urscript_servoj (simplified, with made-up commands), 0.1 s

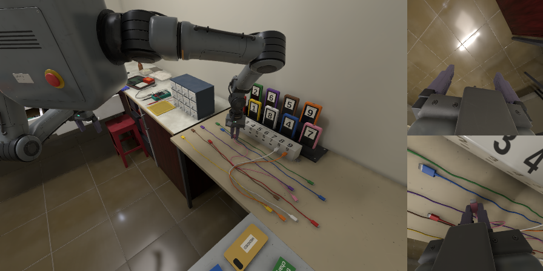R joints 59 76 -100 96 -50 -11 111, 334 -488 46, 0 0 -100, -8 -100 0, 15. L joints -31 -2 8 129 14 -99 -22, 247 305 85, 0 0 -100, 0 -100 0, 94. Torso joints 486. Base. Camera -455 -503 672, 76 18 -62, 19 -98 -5
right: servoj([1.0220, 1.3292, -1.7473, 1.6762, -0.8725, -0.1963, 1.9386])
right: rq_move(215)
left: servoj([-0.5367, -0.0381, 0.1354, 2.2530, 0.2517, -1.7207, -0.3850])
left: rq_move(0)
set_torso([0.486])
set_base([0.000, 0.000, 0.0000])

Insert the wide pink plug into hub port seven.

right: servoj([0.9871, 1.3887, -1.7336, 1.6324, -0.8390, -0.1441, 2.0057])
right: rq_move(255)
left: servoj([-0.5375, -0.0371, 0.1344, 2.2531, 0.2516, -1.7203, -0.3834])
set_base([0.000, 0.000, 0.0002])
